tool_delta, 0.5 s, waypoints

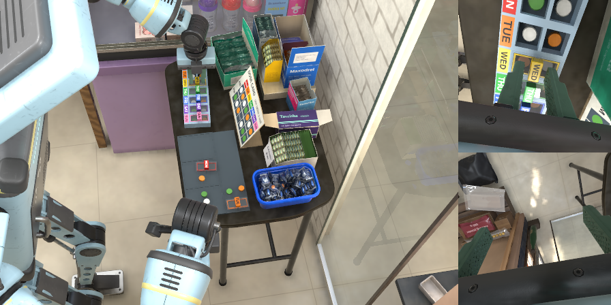R -41 1117 414, 0 100 0, -6 0 100, 110. L -69 1325 1081, 0 100 0, 100 0 7, 26. Base. Camera 2066, 2 85 52, 100 -2 0

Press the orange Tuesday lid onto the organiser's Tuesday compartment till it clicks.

R500500500 L327539479499500495500 B500500500
